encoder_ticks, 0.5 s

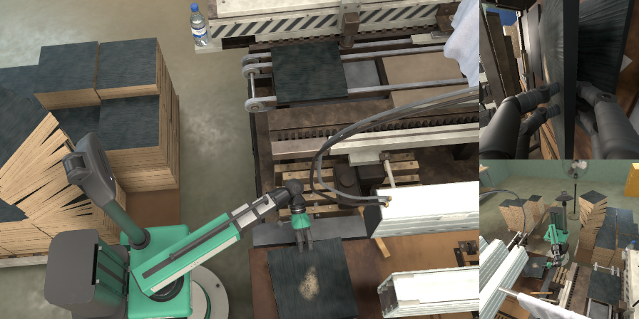R joints -28 65 56 -56 -109 -78, 601 76 108, 9 -85 -52, -6 52 -85, 7, tips 18 -5 141, 18 18 149, -18 18 149, -18 -5 141. Torso joints 507. Camera 436 -399 1867, -3 45 -89, 100 -7 -7
1727,65,56,1407,809,1161,7,18,-5,141,18,18,149,-18,18,149,-18,-5,141,507

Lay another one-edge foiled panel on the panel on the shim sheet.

1731,64,55,1437,819,1167,0,18,14,131,18,-27,121,-18,-25,123,-18,28,115,511
